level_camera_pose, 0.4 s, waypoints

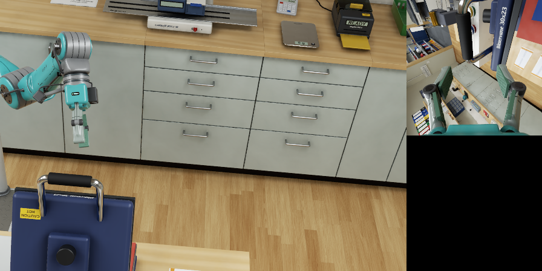R -196 1039 1175, 17 66 -74, 3 74 67, 70. Camera 2456, 6 64 76, 100 -9 0
R451760544517566426503574567070

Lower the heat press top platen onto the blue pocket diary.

R447755541515564424502576565070
